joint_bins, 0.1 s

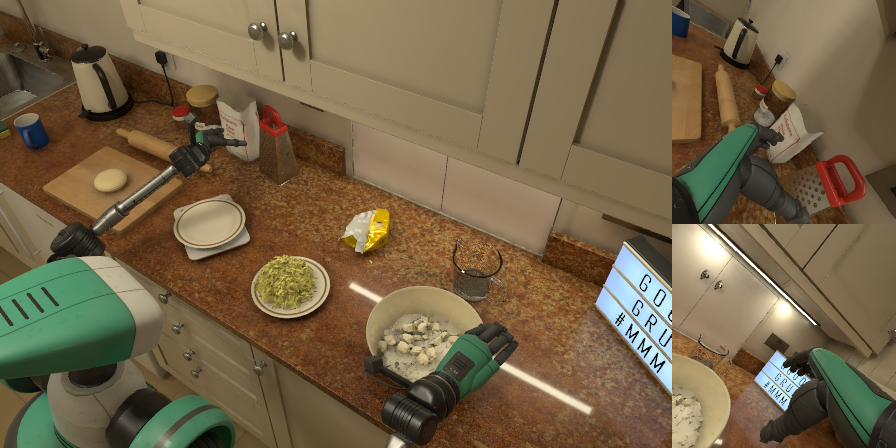R joints -36 69 86 115 -108 53 -164, 479 -530 244, 63 -11 -77, 76 -14 64, 89, tips 15 -5 125, 21 99 126, 4 99 125, -12 100 122, -28 100 105. L joints 86 45 -50 82 21 -71 136, 767 342 190, 90 -24 -35, -19 -97 17, 96, tips 15 12 123, 21 -104 125, 4 -107 125, -12 -107 122, -27 -101 104. Torso joints 176. Camera -68 -662 1082, 56 44 -70, 58 -81 -4

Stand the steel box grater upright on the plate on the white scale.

128 128 128 128 128 128 128 238 128 128 128 128 128 128 128 128 128 128 128 128 128 128 128 128 125 125 127 120 129 128 255 128 128 128 128 128 128 128 128 128 128 128 128 128 128 128 128
